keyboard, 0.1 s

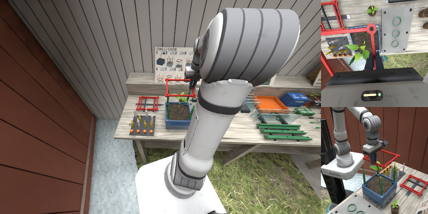R 189 398 521, 0 100 -1, 100 0 -3, 7. Base. Head -18 48. Camera 735, 0 74 67, 100 0 0

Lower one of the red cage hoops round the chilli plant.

> d2 f8 s1 x7
